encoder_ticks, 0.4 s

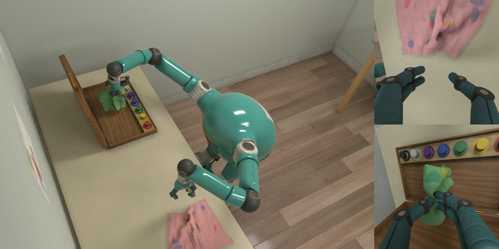R joints 160 81 -101 78 97 -115 -66, 555 -405 200, -1 -31 -95, 0 95 -31, 0, tips 0 -12 146, 12 4 147, -12 4 147. L joints 139 87 -75 107 -67 105 53, 481 268 126, -1 0 -100, 100 -2 -1, 46, tips 0 32 146, 12 -30 147, -12 -31 147. Torso joints 242. Base. Camera 906 870 1554, -35 -52 -78, -88 47 8
3866,2967,896,2936,3154,738,1292,0,0,-12,146,12,4,147,-12,4,147,3629,3043,1197,3267,1290,3240,2648,46,0,32,146,12,-30,147,-12,-31,147,242,0,0,2048

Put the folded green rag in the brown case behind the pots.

3839,3016,890,2845,3018,755,1115,0,0,-5,143,12,-2,145,-12,-1,145,3629,3043,1197,3267,1290,3240,2648,46,0,32,146,12,-31,147,-12,-31,147,242,0,0,2048
